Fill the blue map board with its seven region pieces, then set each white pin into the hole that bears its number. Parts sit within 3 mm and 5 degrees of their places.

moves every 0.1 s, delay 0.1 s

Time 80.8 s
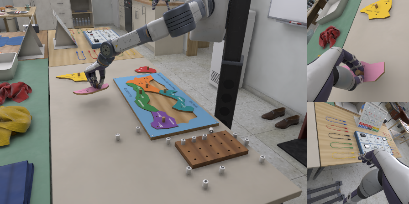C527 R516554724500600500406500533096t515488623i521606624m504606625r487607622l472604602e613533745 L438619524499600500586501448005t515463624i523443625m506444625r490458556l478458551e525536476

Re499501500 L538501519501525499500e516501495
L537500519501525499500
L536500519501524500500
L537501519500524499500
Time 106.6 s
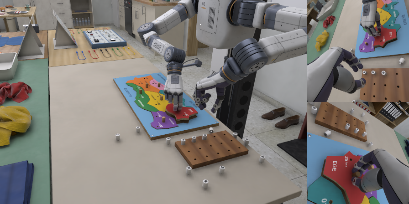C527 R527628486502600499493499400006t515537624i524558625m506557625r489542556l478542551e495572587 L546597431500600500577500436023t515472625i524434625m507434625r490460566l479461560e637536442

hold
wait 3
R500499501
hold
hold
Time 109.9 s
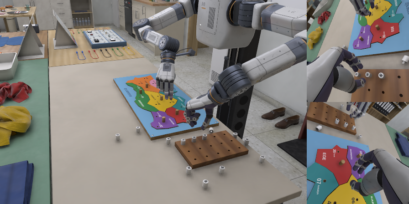C527 R517618500502600498482499402023t515528624i524566625m506566625r490541566l479540559e487568602 L540618435501600501577500437022t515472625i524434625m507434625r490460566l479461560e628537438

R467492553501511500500 L500505501
R468492554501511500500
R469493555501511500500
R470494556501511500500
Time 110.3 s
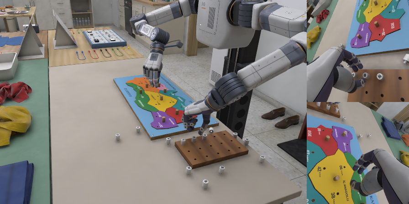C527 R503614524501600498466498406023t515528624i524566625m506566625r490540566l479540559e482564627 L539622436500600500578500437022t515472625i524434625m507434625r490460566l479461560e625538438

R471493556501512500500
R472492557501512500500
R473492557501511500500
R475492557501511500500
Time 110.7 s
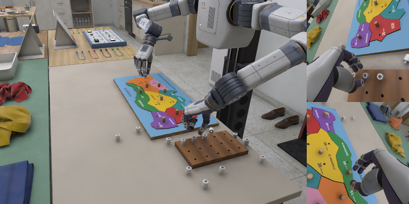C527 R491611549501600498450499413023t515528624i524566625m506566625r490540566l479540559e486559653 L539622436500600500578500437022t515472625i524434625m507434625r490460566l479461560e625538438

R476492557501511500500
R477493558501511500500
R478493559501511500500
R479492560500512500500
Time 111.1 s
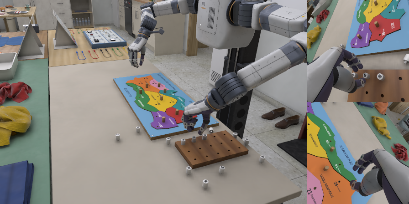C527 R481607574500600499436499423023t515528624i524566625m506566625r490540566l479540559e497552677 L539622436500600500578500437022t515472625i524434625m507434625r490460566l479461560e625538438

R480492559500512500500
R482493560501511500500
R483492560501511500500
R484492560500511500500
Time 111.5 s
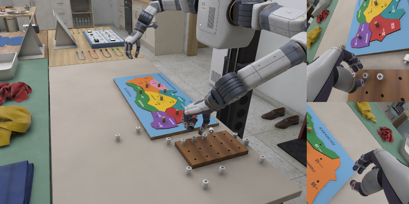C527 R473604600500600499424499435023t515528624i524566625m506566625r490540566l479540559e515543695 L539622436500600500578500437022t515472625i524434625m507434625r490460566l479461560e625538438

R485492562500511500500
R487492562501511500500
R488492562501512500500
R489493562501511500500e538486510
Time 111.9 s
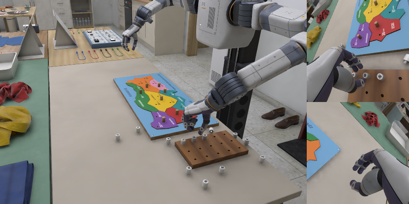C527 R468601623500600499415499447023t515528624i524566625m506566625r490540566l479540559e535533705 L539622436500600500578500437022t515472625i524434625m507434625r490460566l479461560e625538438

R490493559500510499500e535489508
R492494548500509500500
R495496534501507500500
R497498517
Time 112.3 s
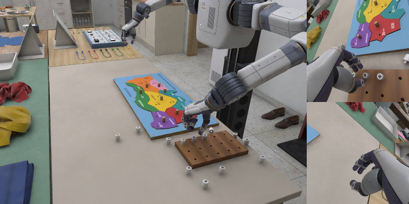C527 R463597651500600499407500462023t515528624i524566625m506566625r490540566l479540559e550528709 L539622436500600500578500437022t515472625i524434625m507434625r490460566l479461560e625538438

hold
hold
hold
hold
hold
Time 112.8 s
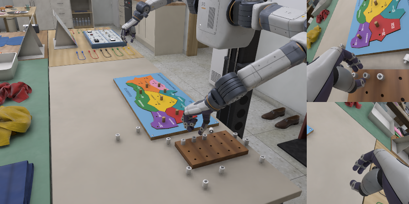C527 R463597656500600500406500465023t515528624i524566625m506566625r490540566l479540559e552527709 L539622436500600500578500437022t515472625i524434625m507434625r490460566l479461560e625538438

R501500500
hold
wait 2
L499510500
L499519501t500494500i500505500m500504501
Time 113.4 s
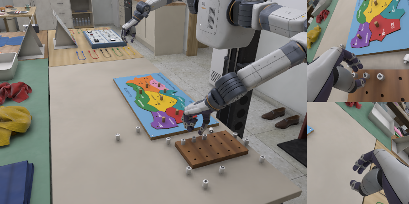C527 R463597656500600500406500465023t515528624i524566625m506566625r490540566l479540559e552527709 L539623436500600500578500437022t515472625i524434625m507434625r490460566l479461560e625538438

L499521501
L500518500t500494500i500506500m500505500
L501511500t500498499i500501499m500502499
L500503500t500494498i500504499m500504498r500500499l500500499
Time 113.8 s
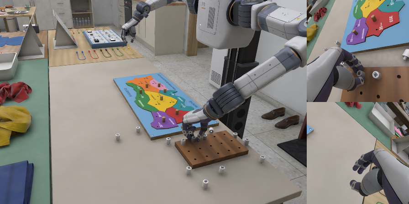C527 R463597656500600500406500465023t515528624i524566625m506566625r490540566l479540559e552527709 L539631436500600501578500437012t515466625i524439626m507438626r490460566l479461560e621539437

L500500500t501489496i499505498m499505498r500500497l500500497
Lt501487496i499507498m499506498
Lr500500497
Lr500500497l501500498
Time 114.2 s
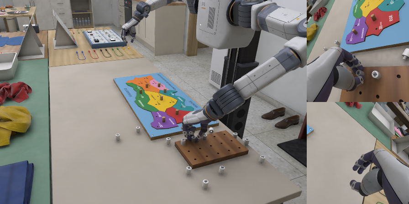C527 R463597656500600500406500465023t515528624i524566625m506566625r490540566l479540559e552527709 L539631436500600500578500437008t515464624i524441625m506440625r490460563l479461557e621539437

L500498500m500505498l501499498
L500486500r500500497l501499498
L499473503r500500497l500500498
L493473520
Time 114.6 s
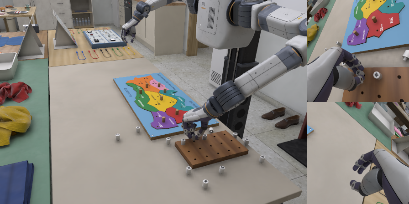C527 R463597656500600500406500465023t515528624i524566625m506566625r490540566l479540559e552527709 L539627436500600500578500437008t515463624i524441625m506440625r491460560l479460555e622539437

L487480539500500501500r500499497l500500498
L482490552
L480496557
L479500560m500506498r499499499l500499499
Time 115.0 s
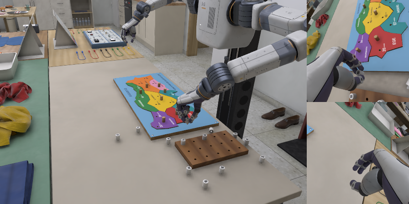C527 R463597656500600500406500465023t515528624i524566625m506566625r490540566l479540559e552527709 L533620454499600500578500437008t515463624i524441625m506440625r491459557l479460553e625538437

L480500561501500501500e474502493
L480500561e467502494
L480499560501500501500t500490497r500499499l500499499e463502494
R500501500 L480500560
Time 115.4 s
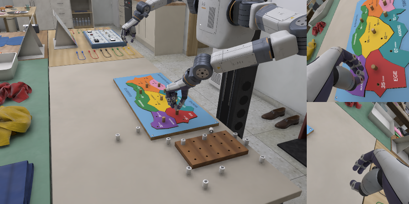C527 R463597656500600500406500465023t515528624i524566625m506566625r490540566l479540559e552527709 L525620480499600500577501437008t515463624i524441625m506440625r490458557l478459552e614539435

L479499560
L480500560501500501500
L480500559
L480500560501499501500
